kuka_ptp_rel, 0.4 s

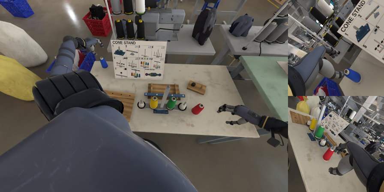R joints 47 39 -56 70 115 -64 -71, 550 -147 162, -9 35 -93, 20 92 33, 60, tips 15 9 125, 24 84 125, 7 84 125, -10 40 66, -21 39 59. L joints -18 54 48 60 84 -48 -53, 364 799 204, 27 19 -94, -93 -21 -31, 61, tips 15 -9 125, 24 -84 126, 6 -85 126, -10 -41 66, -22 -39 59. Torso joints 769. Base. Head 44 60. Camera 98 46 724, 36 35 -87, 70 -72 0

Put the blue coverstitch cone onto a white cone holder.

R: PTP_REL {A1 -0.21, A2 0.04, A3 0.07, A4 -0.08, A5 0.03, A6 0.01, A7 -0.27}
R: GRIP(59.8)
L: PTP_REL {A1 8.59, A2 -2.46, A3 -5.57, A4 -9.65, A5 -1.46, A6 8.50, A7 -5.58}
L: GRIP(60.7)
